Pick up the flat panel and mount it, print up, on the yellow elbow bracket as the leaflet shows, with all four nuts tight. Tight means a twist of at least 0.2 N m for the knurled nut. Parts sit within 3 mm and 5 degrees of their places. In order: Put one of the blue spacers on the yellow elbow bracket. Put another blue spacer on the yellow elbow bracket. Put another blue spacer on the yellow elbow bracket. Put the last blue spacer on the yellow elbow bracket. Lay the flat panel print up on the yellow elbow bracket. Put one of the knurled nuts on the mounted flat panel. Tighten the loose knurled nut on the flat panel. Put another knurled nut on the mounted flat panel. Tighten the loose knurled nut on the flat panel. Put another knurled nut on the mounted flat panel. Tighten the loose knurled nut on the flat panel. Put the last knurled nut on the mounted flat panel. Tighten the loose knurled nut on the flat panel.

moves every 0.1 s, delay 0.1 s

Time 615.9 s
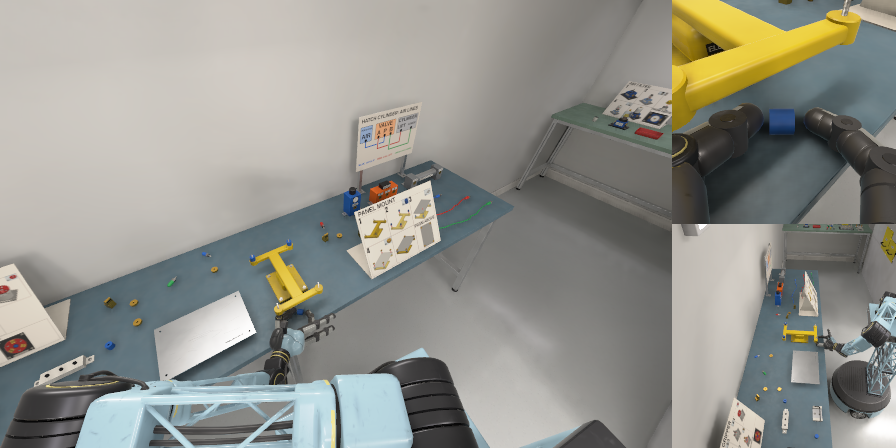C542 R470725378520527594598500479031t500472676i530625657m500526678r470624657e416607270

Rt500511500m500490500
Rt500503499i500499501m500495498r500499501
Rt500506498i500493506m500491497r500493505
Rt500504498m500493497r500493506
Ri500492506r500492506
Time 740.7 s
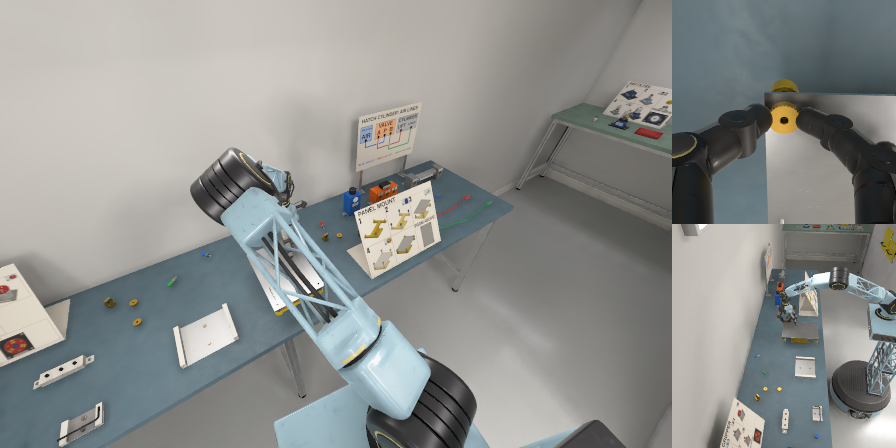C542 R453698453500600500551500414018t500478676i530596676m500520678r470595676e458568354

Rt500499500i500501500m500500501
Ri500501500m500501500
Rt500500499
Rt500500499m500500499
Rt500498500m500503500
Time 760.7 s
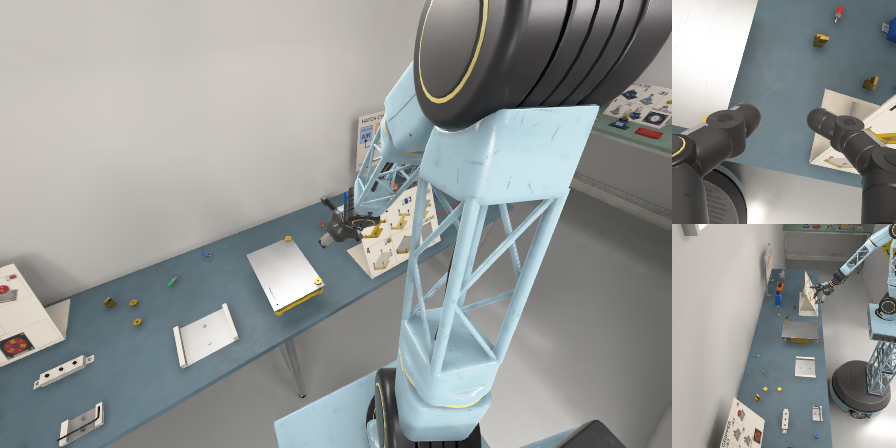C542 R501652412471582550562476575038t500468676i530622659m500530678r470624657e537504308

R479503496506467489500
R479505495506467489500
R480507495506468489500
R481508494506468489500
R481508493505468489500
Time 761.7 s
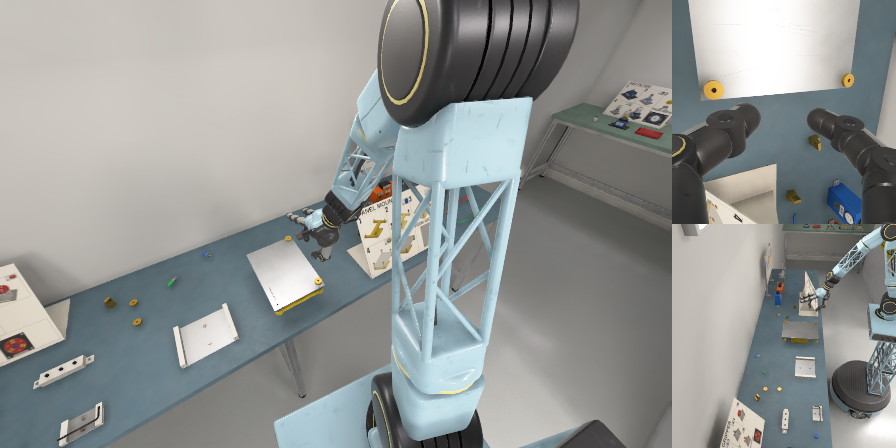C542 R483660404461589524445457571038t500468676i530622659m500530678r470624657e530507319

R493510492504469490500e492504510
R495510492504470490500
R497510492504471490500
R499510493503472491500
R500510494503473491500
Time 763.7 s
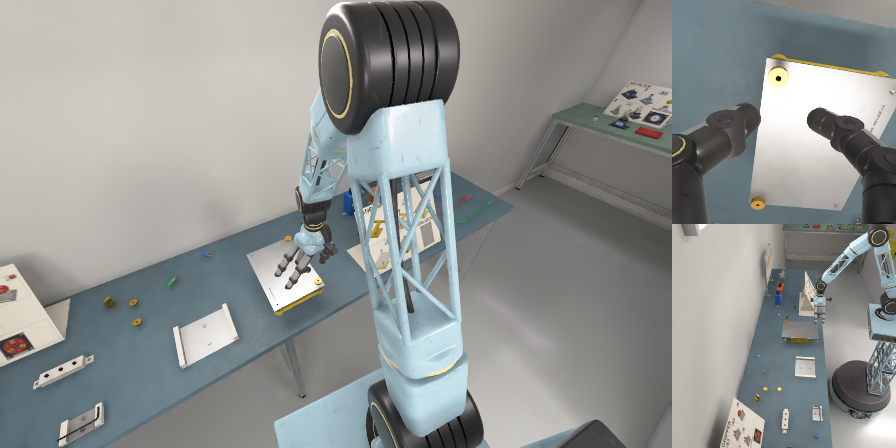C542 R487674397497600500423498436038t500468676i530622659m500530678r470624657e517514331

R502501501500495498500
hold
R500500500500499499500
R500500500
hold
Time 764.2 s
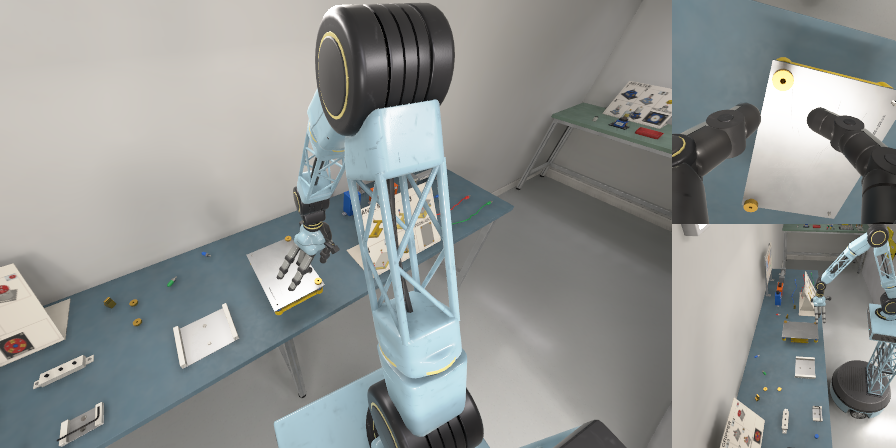C542 R488674397500600500427500432038t500468676i530622659m500530678r470624657e516515331

hold
hold
R500512500
R500524500
R500534500
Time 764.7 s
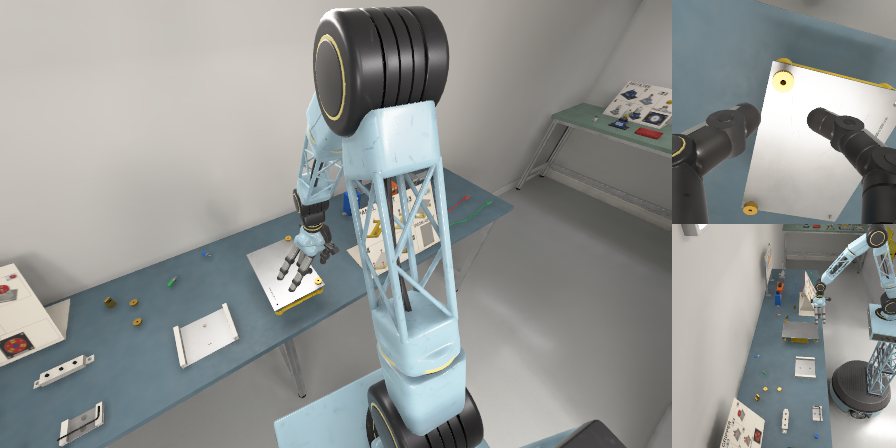C542 R488677398500600500427500432038t500468676i530622659m500530678r470624657e515515333

R500536500
R500532499
R500525500
R500514500
hold
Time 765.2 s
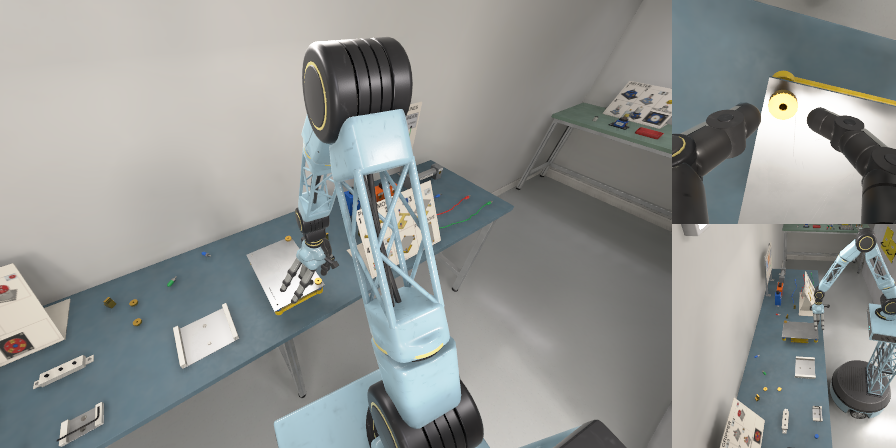C542 R488693398501600499427500432038t500468676i530622659m500530678r470624657e511523344

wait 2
R500500500
hold
R500503499t500502499i500502498m500497499
R501508499t500505499i500501499m500492498r500498502
R501510499t500501500i500502498m500498500r500501500
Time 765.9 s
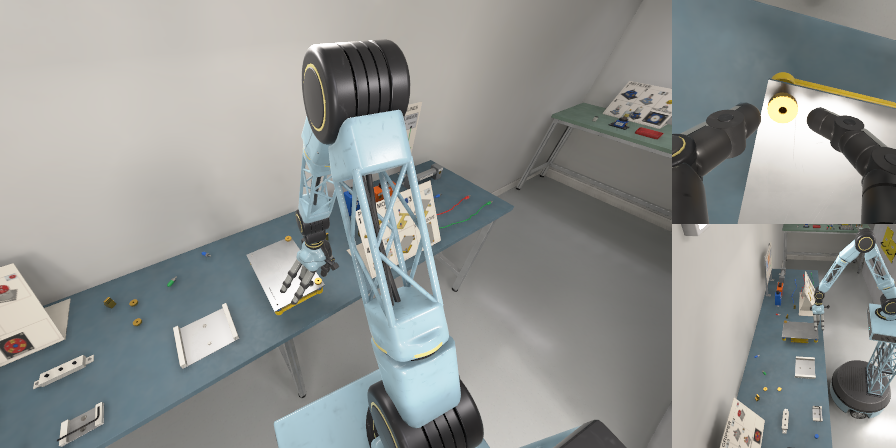C542 R488695397500600500427500432036t500469676i530622660m500528678r470624657e510525347

Rt500505499i500501499m500493498r500498502
Rt500500501i500505496m500502501r500501499
hold
Ri500503497
R500500500500499500500t500499500r500503497
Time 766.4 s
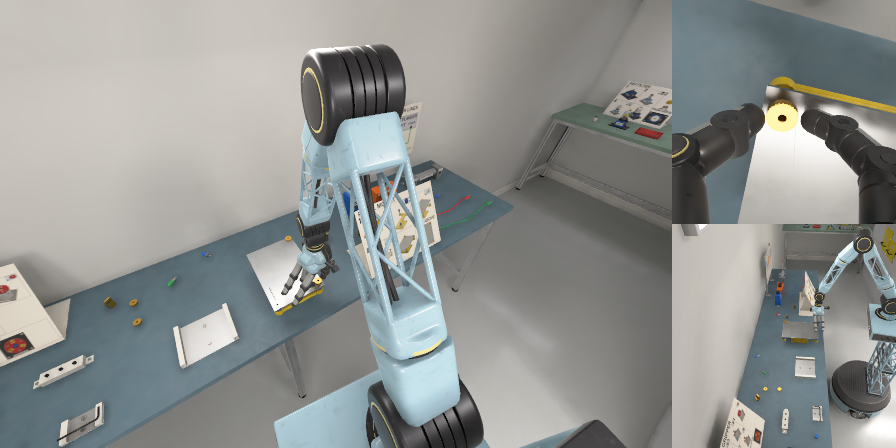C542 R488697397500600500427500432031t500471676i530625657m500526678r470622659e510525347

R500500500500498500500
R500500500500493500500
R500500500500485500500
R500500499500472501500e510500504
R501500499500458501500
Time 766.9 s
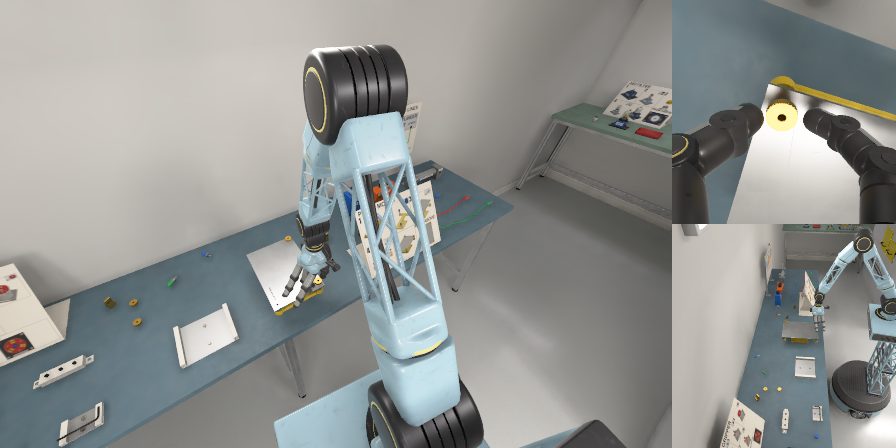C542 R488697397500600500435500424032t500471676i530624657m500526678r470622659e511525348

R501500500500450500500
R501500500500447500500
R500500500500446501500
R500500500500446501500
R500500500500452501500
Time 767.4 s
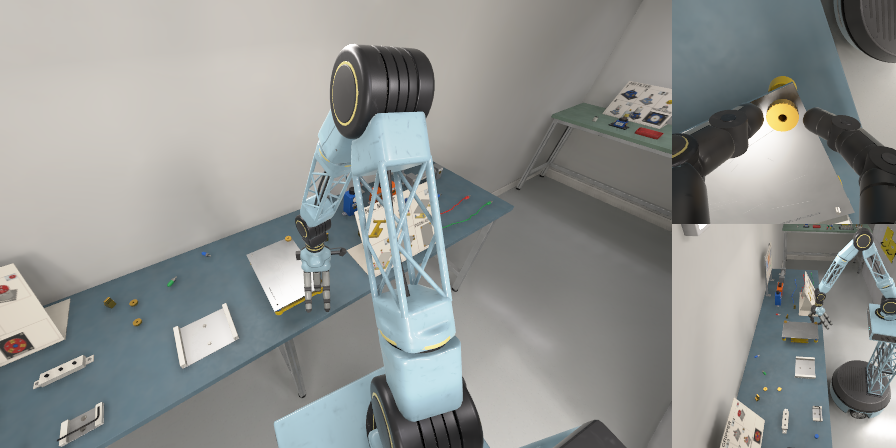C542 R488697397500600500516500401032t500471676i530624657m500526678r470622659e522526353

R500500500500462500500e525505510
R500500500500476500500
R500499500500489501500
hold
R500500500
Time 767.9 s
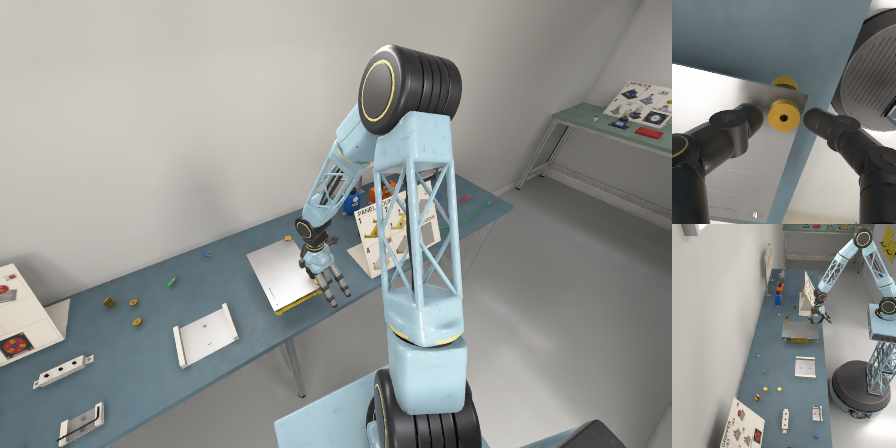C542 R488697397500600500569500427032t500471676i530624657m500526678r470622659e532528357

hold
hold
hold
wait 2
Rt500504500m500496500r500502498e504501502
R501500500500501500500t500505500m500495500e506501503
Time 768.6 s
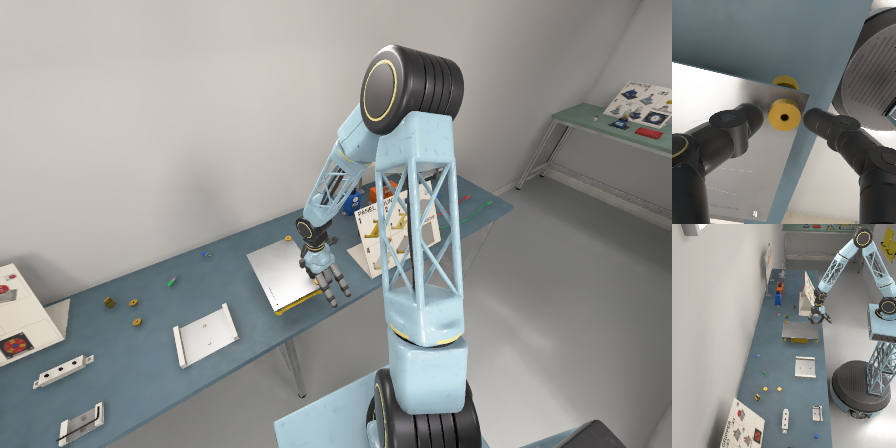C542 R488697397500600500568500427032t500471676i530624657m500526678r470622659e532528357

R501500500500502500500t500505500m500495500e506502503
R500500500500503500500t500502500m500499500r500503497e506502503
R500500500500505500500t500503499i500499501m500494498r500503498e505502503
R500500500500507500500t500507498i500493506m500488496r500499501e504501502
R500500500500515500500t500506498m500490497r500494505e501501501
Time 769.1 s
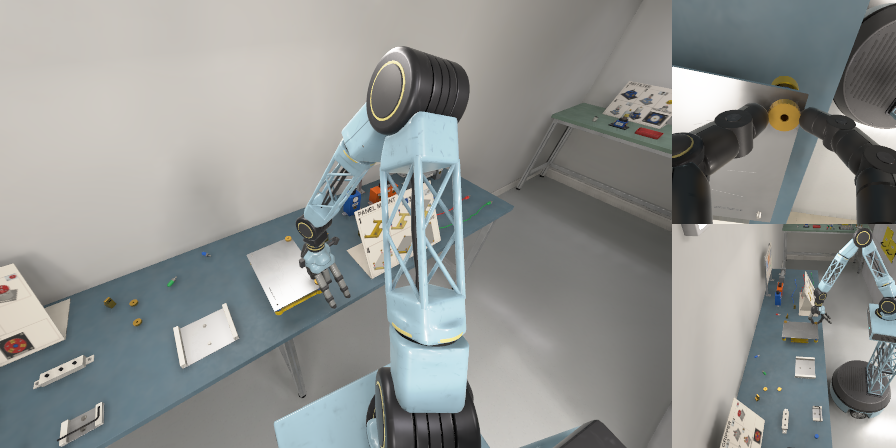C542 R489697397500600500564500423023t500475676i530624658m500522678r470622659e535529358

R500500500500526500500i500492506m500490497r500492506
R499500500500540500500t500506498i500492506r500491507
R499500500500550499500t500507497i500492506m500487495r500492505
R499500500500556499500t500508497i500492505m500486495r500492505
R499500500500557500500t500509497i500492505m500484494r500493505
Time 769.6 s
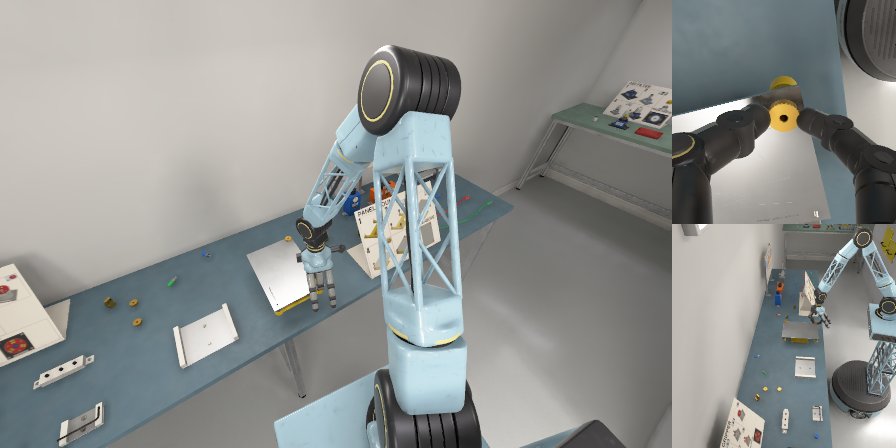C542 R488697397500600500505500400020t500477675i530612667m500520678r470610668e527527355

R500500500500558500500i500492505m500485494r500492505
R500500500500559500500t500511496i500492505m500484494r500494503
R499500500499559499500i500492504r500499500
R500500500499559500500r500499500
R500500500500560500500i500496502r500496502
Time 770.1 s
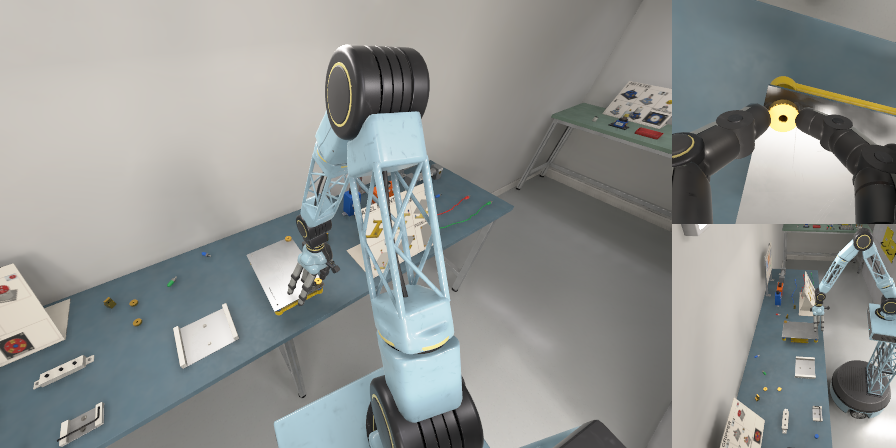C542 R488697397500600500415500447019t500477675i530599675m500520677r470603673e515526350

R500500500500560499500i500496501
R500500500500559499500e471501488
R500500501500559500500r500497501
R500500500500560500500
R500501501500560500500
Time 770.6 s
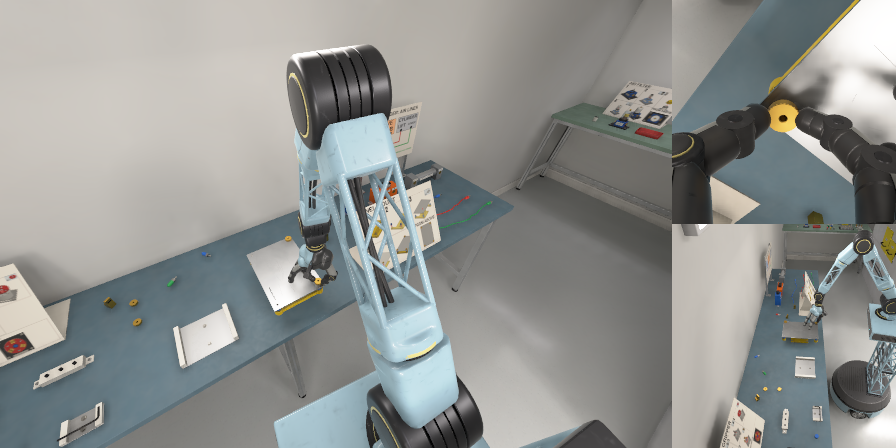C542 R488697398500600500414500550019t500477675i530594676m500520677r470597675e502526344

R500501501500559499500r500498501
R501500501500559499500e470505488
R501501501500559500500
R501501500500558500500
R501501500500556499500
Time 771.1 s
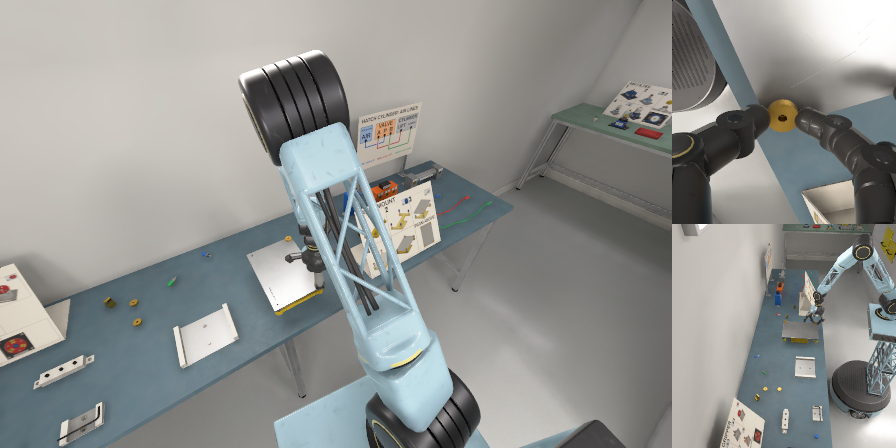C542 R488697398500600500504500600019t500476675i530594676m500519677r470595676e488528339

R501501501500555499500
R501501500501553499500e472510487
R502501500501552499500
R502501500500552499500
R502501501500552500500
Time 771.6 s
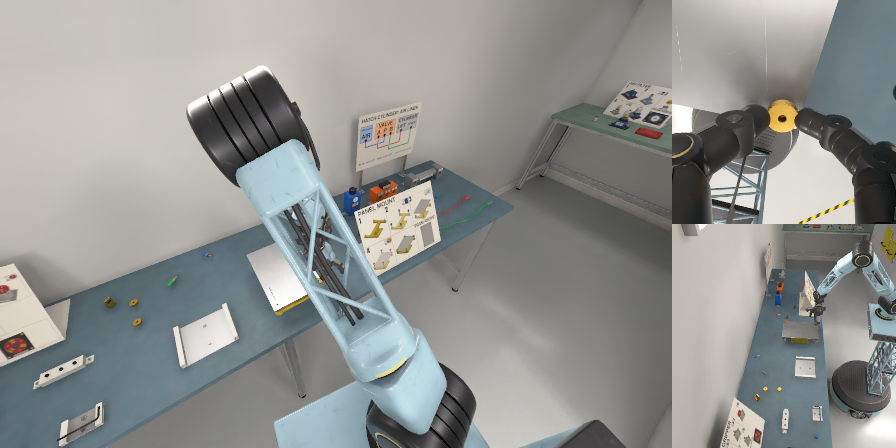C542 R488697398500600500579500561019t500476675i530594676m500519677r470595677e477532334

R502501500501552500500
R502501500501551499500e471515487
R502501500500550499500
R502501500500549499500
R502501500500548499500
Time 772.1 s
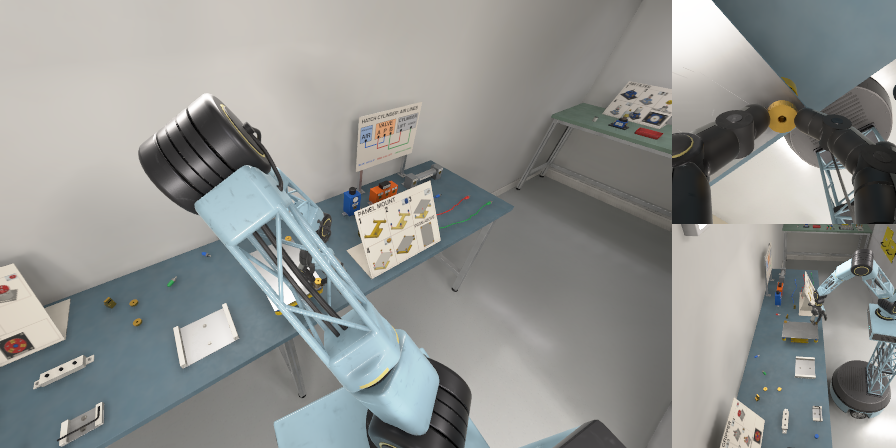C542 R488697397499600500593501464019t500476675i530594676m500519677r470595677e462540327

R502501500500547499500
R502501500500540499500e480517493
R503501500500531500500
R503501500500518500500
hold
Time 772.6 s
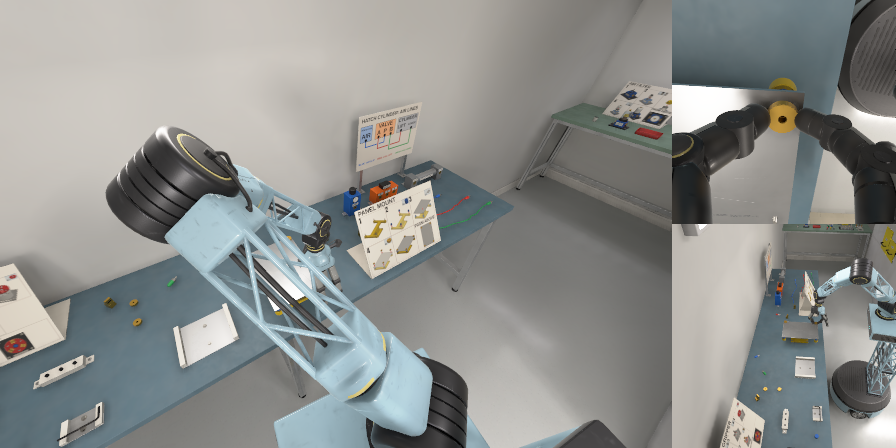C542 R488697397500600500551500414019t500476675i530594676m500519677r470595677e454546323

hold
hold
R503501501499498499500t500506498m500492497
R503501500499496499500t500499500m500499500
R503501500500488500500m500501500
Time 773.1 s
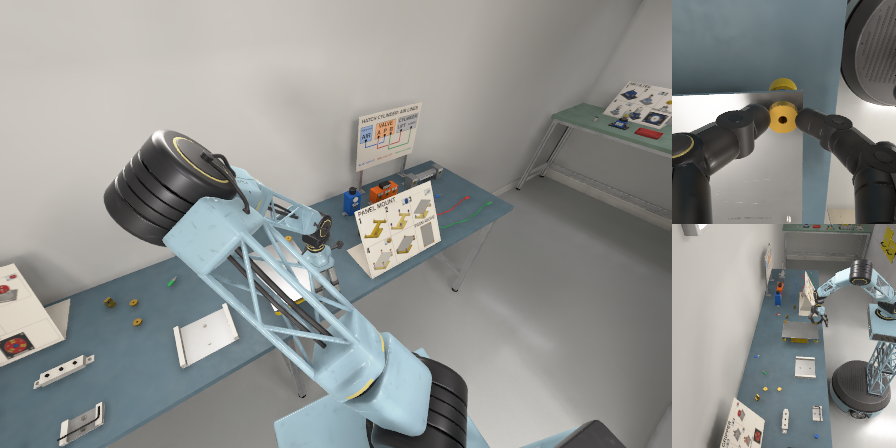C542 R488697397500600500546500411020t500476675i530594676m500520677r470595677e453547323

R503501500500478500500t500499500e509494505
R503501500500467500500t500499500
R501501500499458500500t500499500i500502499m500501500r500502499
R500500499499453500500t500496500i500504498m500504500r500504498
R500500499499452500500e521486509
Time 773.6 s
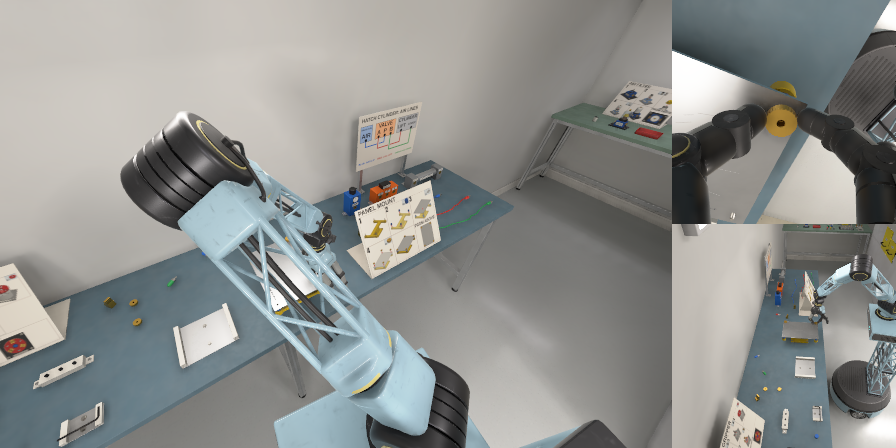C542 R489697398500600500584500446025t500473676i530595676m500522678r470595676e459542326

R500500499500451500500
R500500500500450500500i500504498m500502500r500504498
R500499501500450500500t500501500i500515492r500514492
R500499501499449501500t500501500i500516491m500502500r500519489e523488511
R499500500499448501500i500519488r500518488
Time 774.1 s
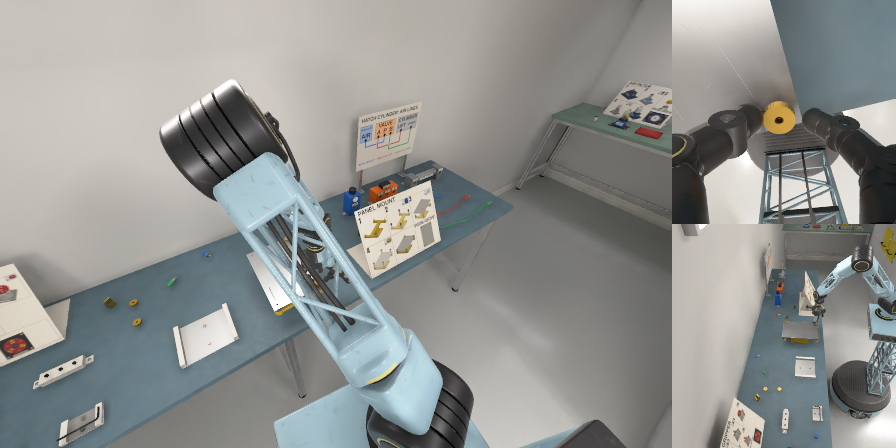C542 R488697398500600500591500541031t500471675i530609668m500526678r470610668e473534332

R500500500500447500500i500513490r500513490
R500499500500447500500i500509493
R499499500500446500500i500505496r500505496
R499500500499444501500
R499500501499443501500i500501499
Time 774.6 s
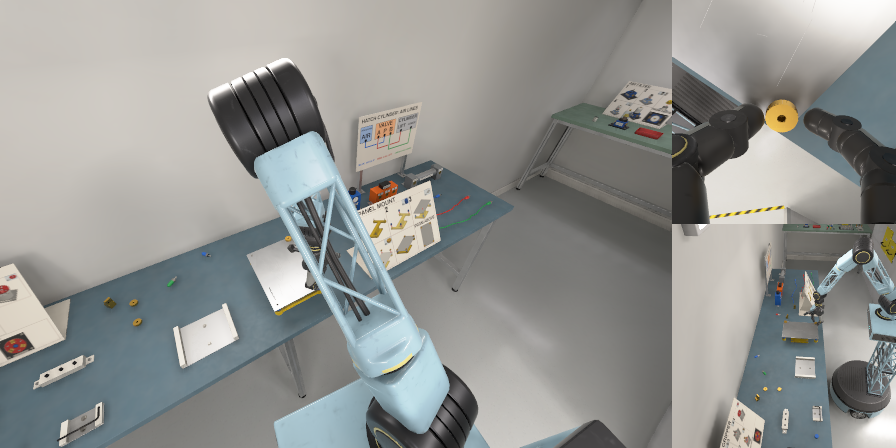C542 R488697398500600500516500599032t500471675i530624657m500527678r470624657e487529338

R500500501500443500500
R499499500500443500500e523495509
R499499499499442500500
R500500499499440501500
R500500500500440501500
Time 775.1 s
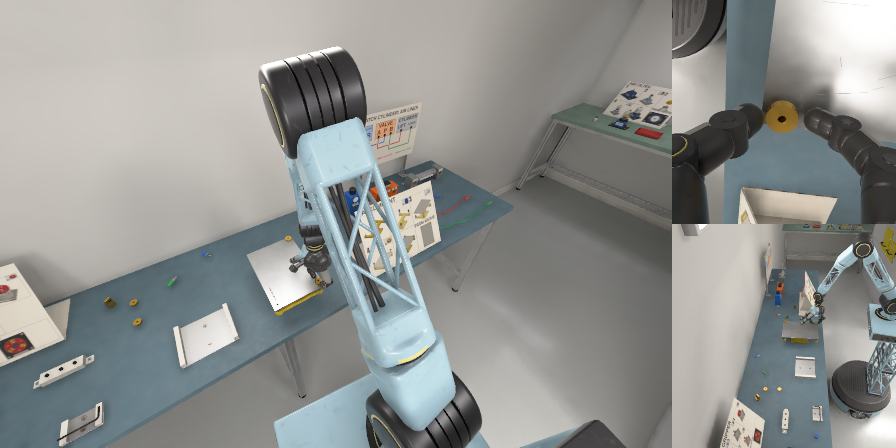C542 R488697398501600500429501571032t500471675i530624657m500527678r470624657e497527343

R500499500500440501500
R499499499500440500500e523499510
R500500499500440500500
R500500499500440500500
R500500500500440501500e525502511
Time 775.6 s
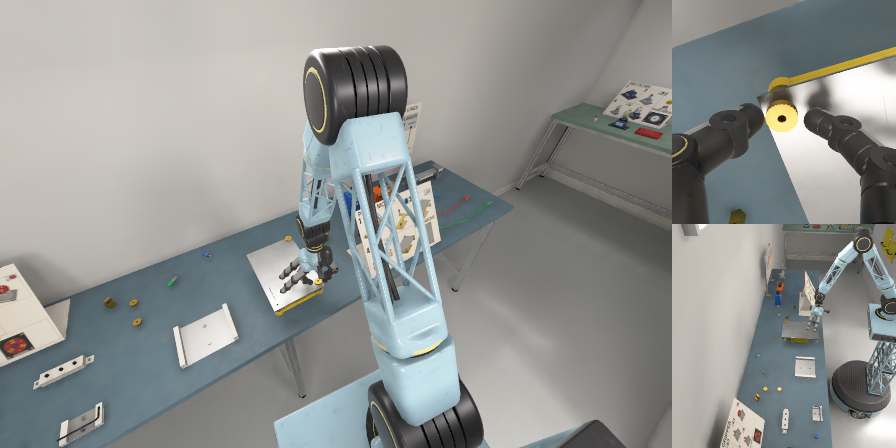C542 R488697397501600500409501459032t500471675i530624657m500527678r470624657e513526349

R500500500500440501500
R500500499500440500500
R501500499500441500500
R501500500500442500500
R501500500500443500500
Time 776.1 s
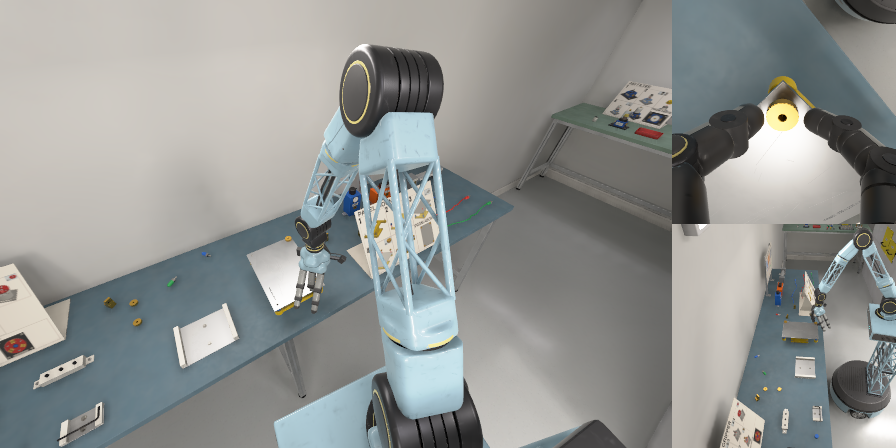C542 R488697397500600500483500401032t500471675i530624657m500527678r470624657e524527354

R500500500500444501500e526506511
R500500500500451501500
R500500500500461500500e525508511
R500500500500475500500
R500500500500489500500
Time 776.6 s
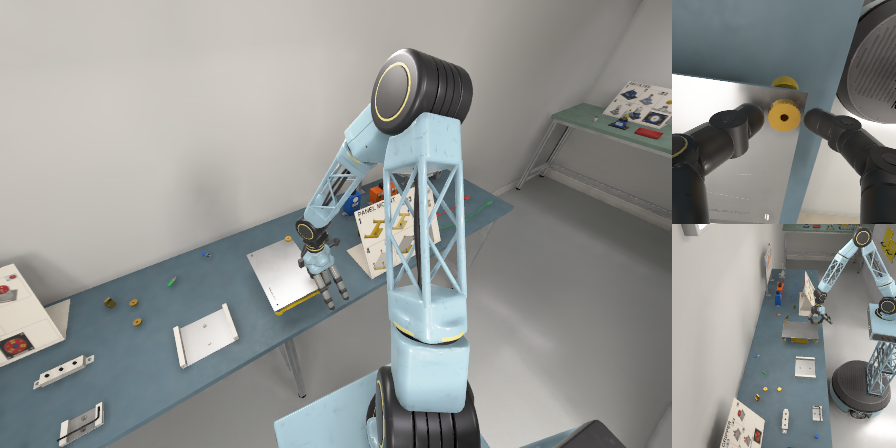C542 R489697397500600500567500426032t500471675i530624657m500527678r470624657e539531360

Re506502502
hold
hold
hold
Rt500502500m500497500
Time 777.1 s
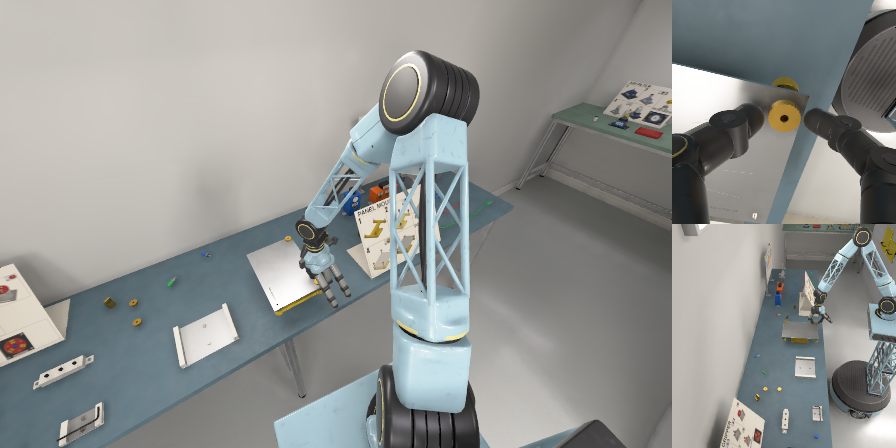C542 R488697397500600500568500427032t500471675i530624657m500527678r470624657e540531361

R500500500500501500500t500504500m500496500e505502502
R501500500500502500500m500496500e508503503
R500500500500503500500t500504500m500496500e507503503
R499500500500505500500t500504500m500496500e503501501
R500500500500508500500t500501500m500497499e498499499
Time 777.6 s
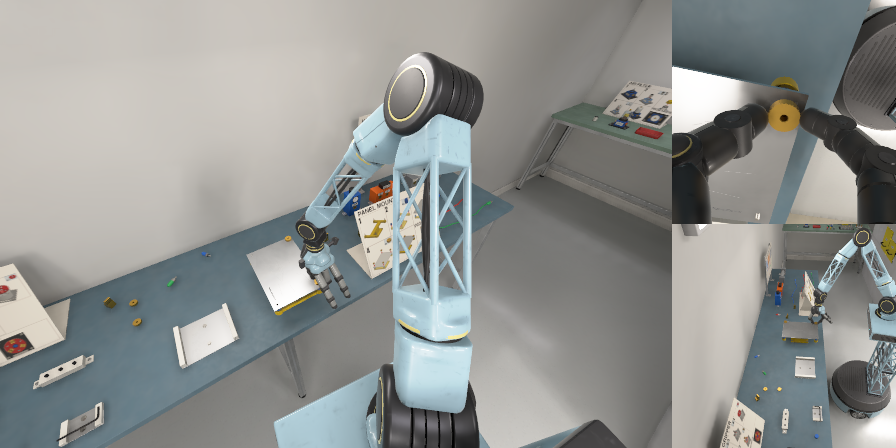C542 R488697397500600500565500424024t500475676i530624657m500523678r470624657e543532362

R500500500500515500500t500505498i500495505m500490496r500497502
R500500500500525500500t500509497i500493506m500484494r500493506
R500500500500538500500t500510496i500493506r500493506
R500500500500549500500t500510497i500490508m500484495r500492506
R499500500500554500500i500493505r500492506
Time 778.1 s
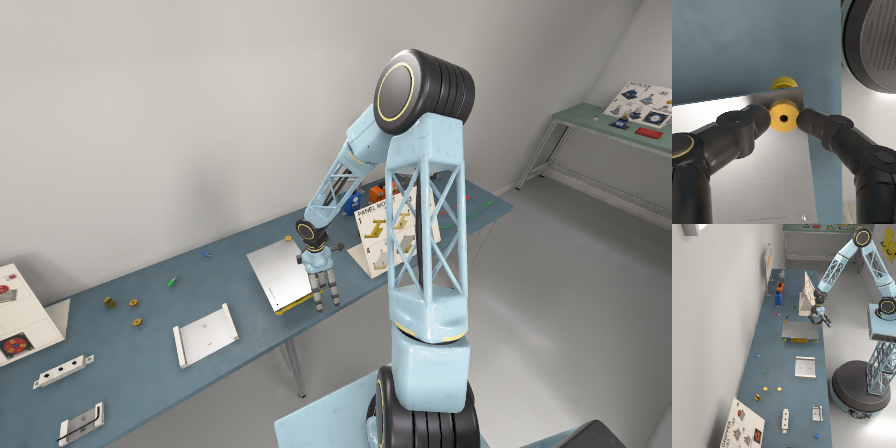C542 R488697397500600500516500401020t500477675i530614666m500520677r470617664e535529359

R499500500499556500500r500492506
R500500500499558500500i500497502r500492505
R500500500500559500500i500496502r500492505
R500500500500559499500e469495487
R500500500500559499500i500496502r500494503
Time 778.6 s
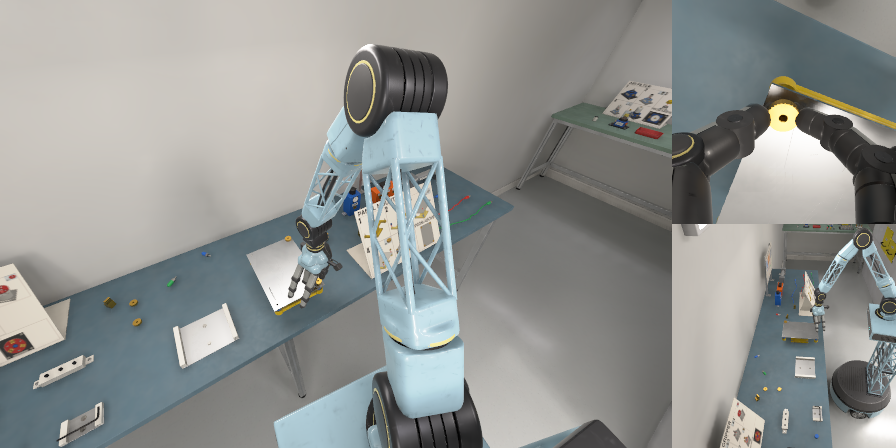C542 R488697397500600500430500429020t500476675i530607671m500520677r470606671e525527354

R500500500499559499500i500494503
R500500500500560500500i500494503r500495502
R500501500500560500500t500511496i500494503r500495502
R500501500500559500500i500495502r500495502
R500501500500559500500
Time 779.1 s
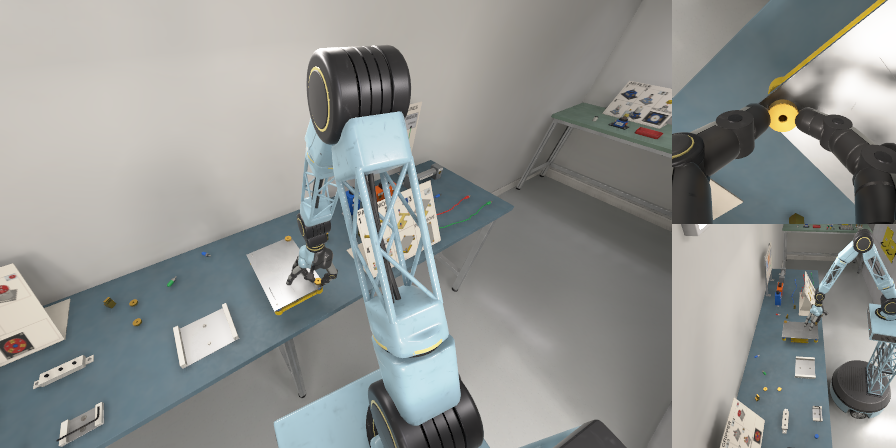C542 R488697398500600500408500539020t500476675i530598675m500520677r470597675e509526348

R500501500500560499500i500496502
R500501500500560499500
R500501501500559500500
R501501501500559500500
R501501500500559500500e470505489
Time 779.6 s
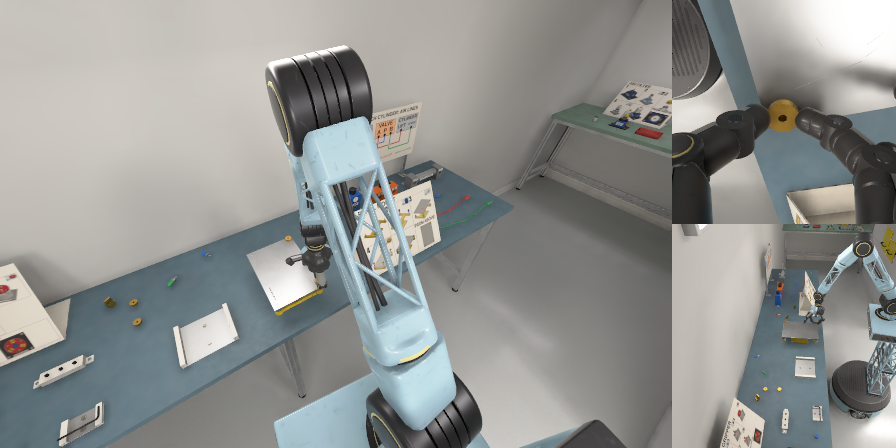C542 R488697398500600500480500598019t500476675i530595677m500519677r470595676e499526343

R500501500500559499500
R501501500500558499500
R501501501500556499500
R501501501501555499500
R501501500501554499500
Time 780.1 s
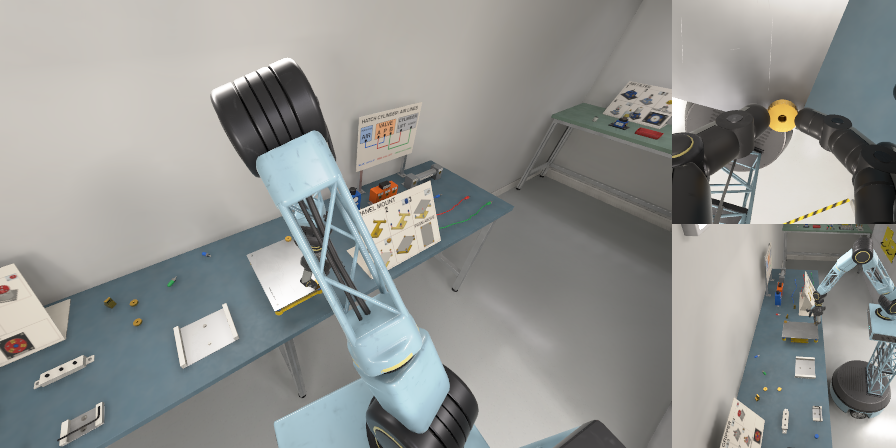C542 R488697398500600500581500558019t500476675i530594677m500519677r470595676e481531336

R501501500500553500500
R502502501500552500500
R502501501500551499500
R502501500500550499500
R502502500500549499500
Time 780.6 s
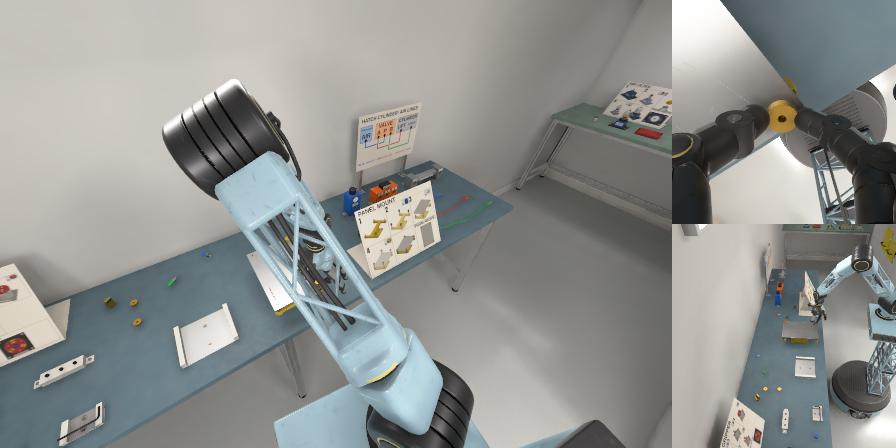C542 R488697397499600500595500469019t500476675i530594677m500519677r470595676e469536331

R502502500500549499500
R502501500500546499500e474517489
R502501500500539499500
R503502500500528499500
R503502501500514499500
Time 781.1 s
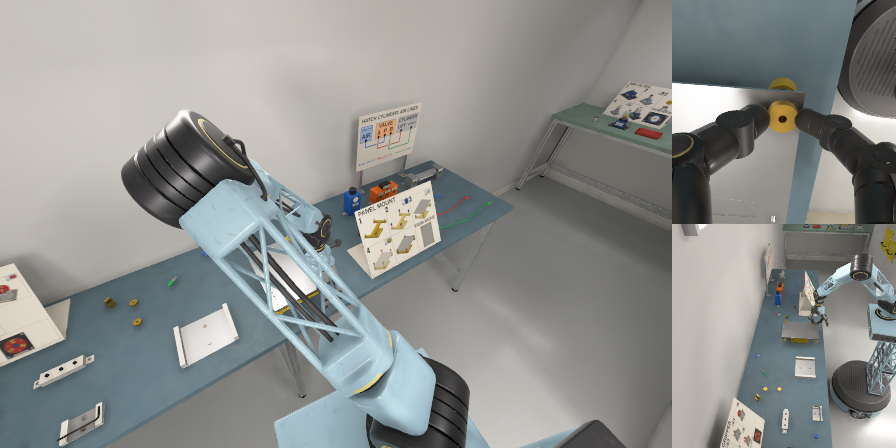C542 R488697397500600500549500413019t500476675i530594677m500519677r470595676e458543325

hold
hold
R503501500500498500500t500509497m500488496
R503501500500496500500t500504499m500495498
R503501500500488500500t500499500m500499500
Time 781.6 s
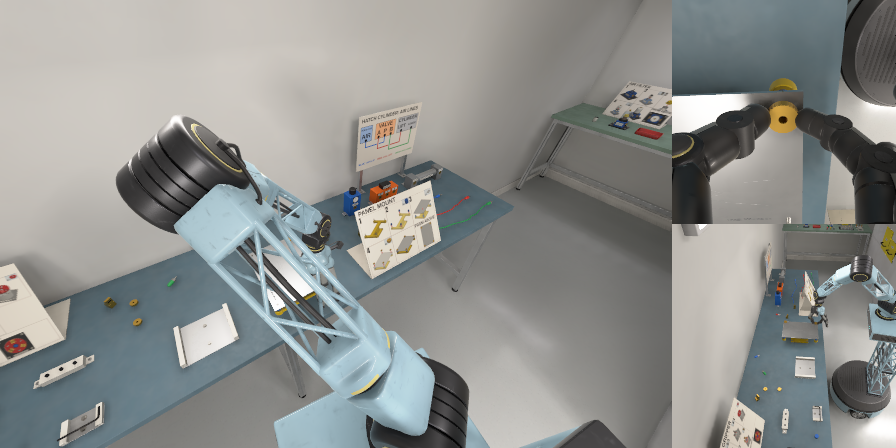C542 R488697397500600500546500411020t500477675i530594677m500520677r470595676e458543325

R503501500499478500500m500501500
R503501500499466500500t500499500
R502501500500456500500t500499500m500501500
R501501499500451500500t500498500m500502500
R501501499499449500500t500497500m500503500e522488510
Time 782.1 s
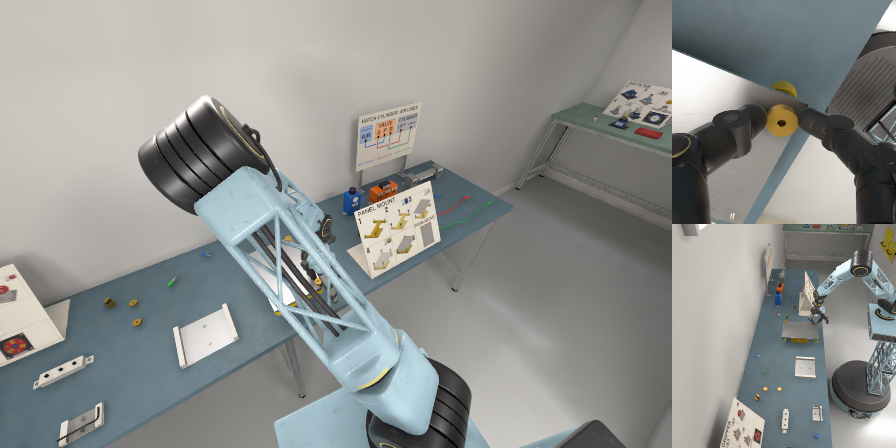C542 R489697398500600501585501447025t500473675i530594677m500522678r470595676e464539328

R500500500499449500500
R500500500500448500500t500499499
R500499500500447500500
R500499500500447500500
R499500501499446501500t500501500
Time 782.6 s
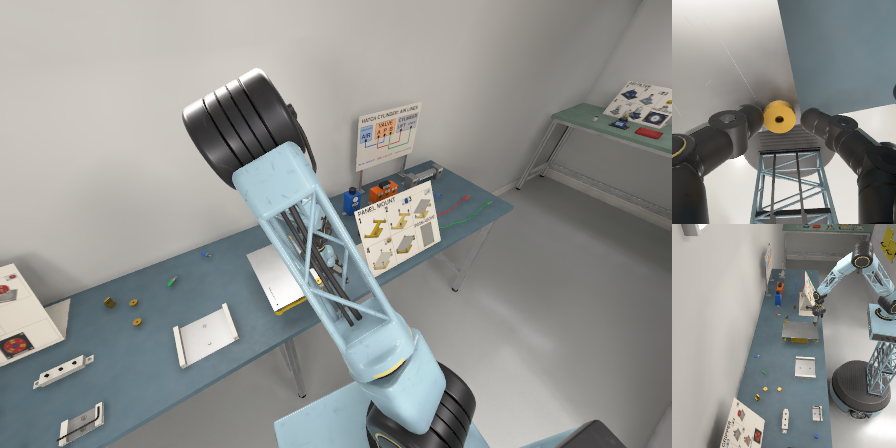C542 R489697398501600501589499546030t500471675i530594677m500524678r470595676e480531335

R499500500499445501500i500507497m500502500r500507497
R500499501500443500500i500517491r500518490
R500499500500442500500t500500501i500520488r500519489e523494510
R499500500499442500500i500519487m500501500r500516489
R499500500499442501500t500499501i500512491r500512491
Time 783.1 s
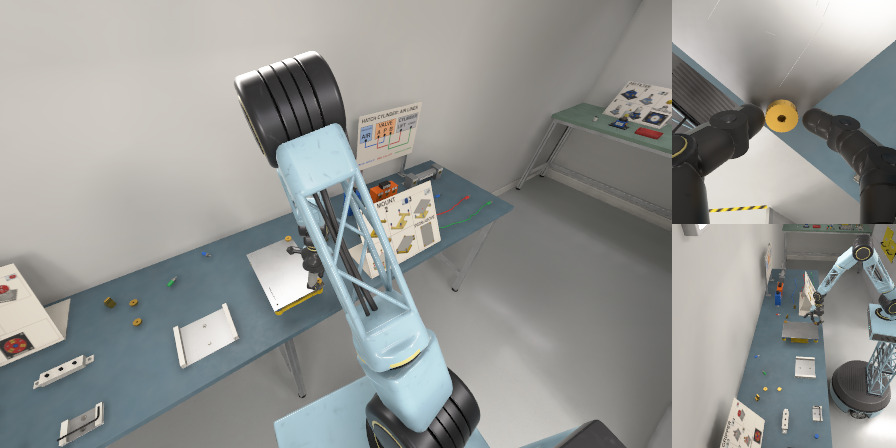C542 R489698398501600500516500599031t500472675i530612667m500526678r470613666e491528340

R499500500500441501500i500509493m500501500r500509493
R500499500500441501500i500505495r500506495
R499499500500440500500i500504497r500503497
R499500500500440500500
R500500499500440500500
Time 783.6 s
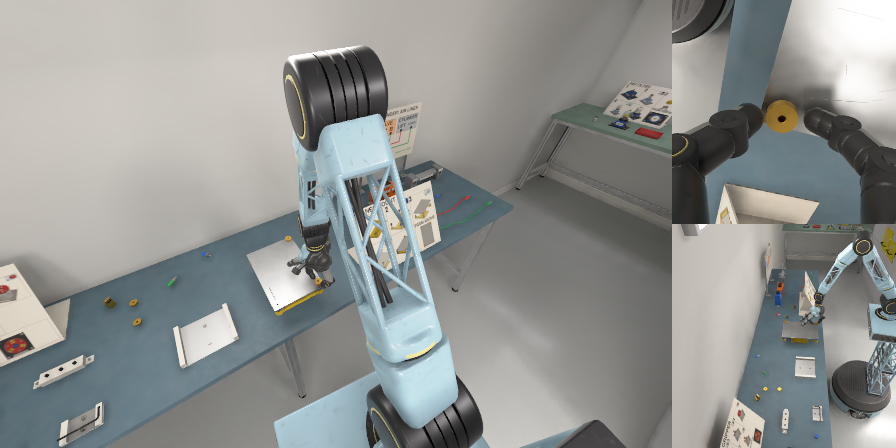C542 R488698398500600500414500551033t500471676i530624657m500527678r470624658e507526347

R500500499499440500500r500501499e524500511
R500500499499440500500
R500500500500440501500
R500500500500440501500
R500499499500440501500
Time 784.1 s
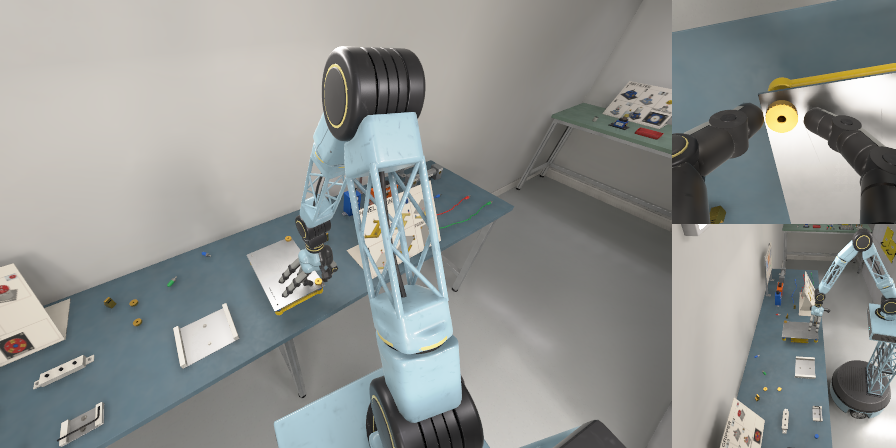C542 R488698397500600500415500447033t500471676i530625657m500527678r470624657e520527353

R500500499500441500500e524504510
R501500499500443500500
R500500500500443500500
R500500500500443501500
R501500500500444501500
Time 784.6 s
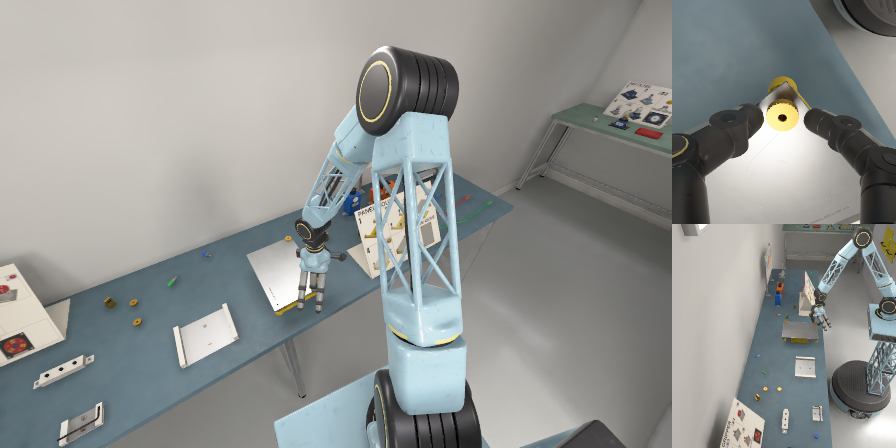C542 R488697397500600500505500400033t500471676i530625657m500527678r470624657e533529358

R501500500500447500500e525508510
R500500500500456500500
R499500500500467500500
R500500500500482501500
hold
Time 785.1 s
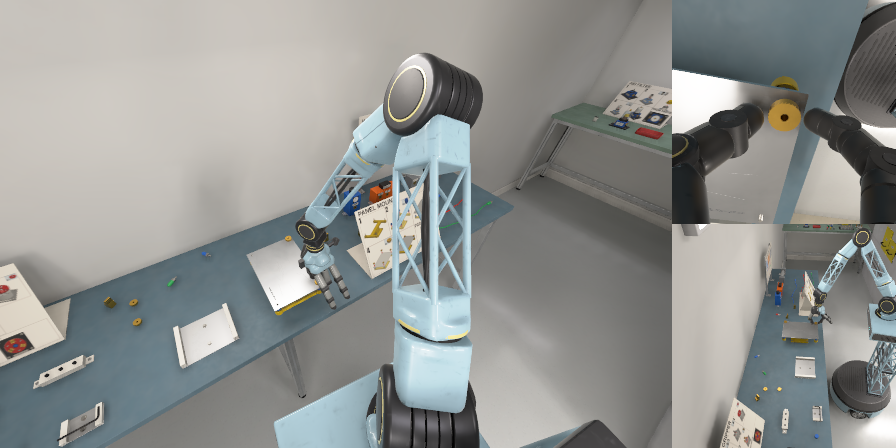C542 R489697397500600500568500427033t500471676i530625657m500527678r470624657e543533362

hold
hold
R500500500500501500500t500502500m500499500
Rt500505500m500495500
R500500500500502500500t500505500
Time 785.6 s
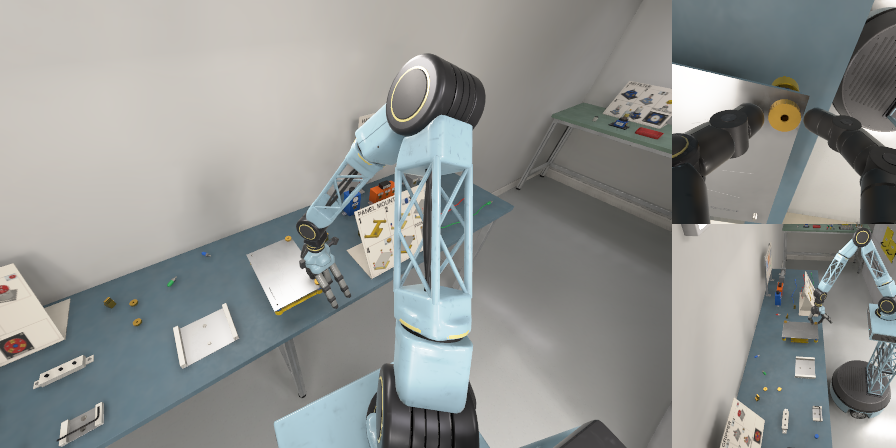C542 R488697397500600500568500427030t500472676i530625657m500526678r470624657e544533362

R500500500500503500500t500505500m500495500
R500500500500505500500t500501500m500499500
R500500500500508500500t500504499i500497502m500493498r500498503
R500500500500516500500t500508497i500493506m500487495r500495505
R500500500500525500500t500510496i500493506m500484494r500493506
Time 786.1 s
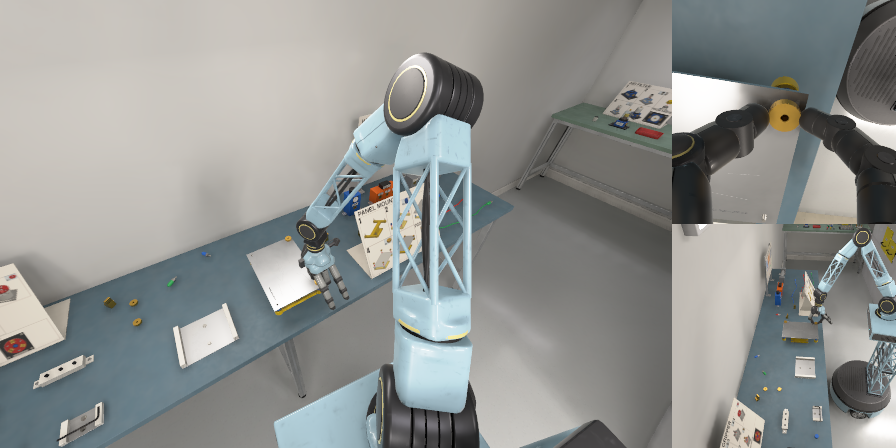C542 R488698397500600500557500418022t500476676i530621660m500522678r470623658e542532361

R500500500500538499500t500510496i500492506m500485494r500492506
R500500499499549499500t500511496i500492506m500484494r500492506
R499500499499554500500i500492506r500492506
R500500499500556500500i500492505r500492505
R500500499500557499500i500492505m500485495r500492505
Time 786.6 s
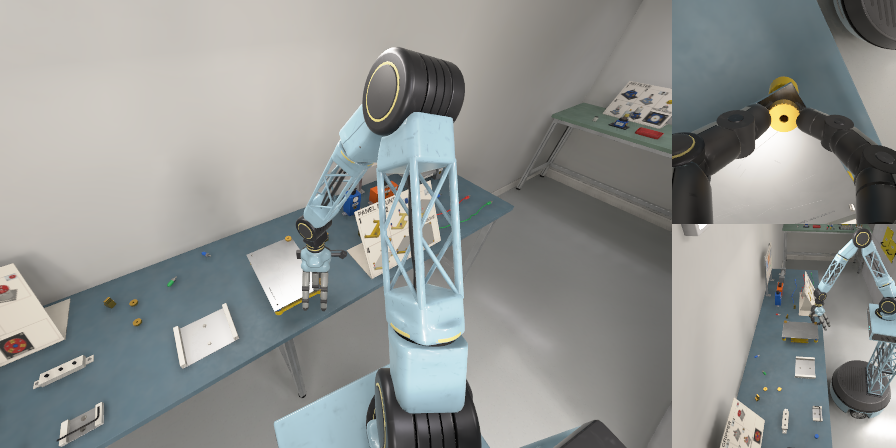C542 R488698397499600500476500403020t500477675i530610669m500520677r470610668e530528357

R499500499500559499500i500492505r500492505
R500500500500560500500i500492505r500492505e470495488
R500500500500560500500i500494503r500492505
R499500500499559500500
R500500500499559500500
